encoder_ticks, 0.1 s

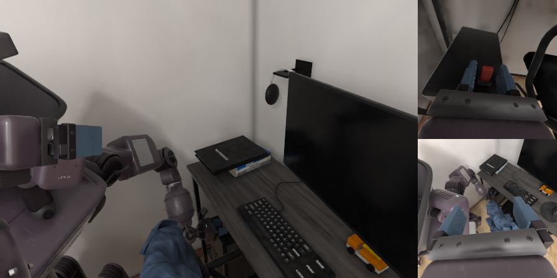R joints 127 51 -3 126 -68 88 29, 449 -61 1308, 6 89 -46, 100 -4 5, 94. L joints 33 69 -57 99 -45 -84 -42, 538 501 547, 80 57 -19, 58 -81 0, 41. Torso joints 69. Camera 726 -316 1456, -22 85 -47, 97 21 -9
3489,2624,2012,3480,1269,3048,2380,94,2428,2835,1394,3177,1535,1095,1571,41,69

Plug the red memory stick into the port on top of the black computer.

3489,2624,2012,3480,1269,3048,2380,94,2415,2831,1392,3194,1518,1071,1570,41,69
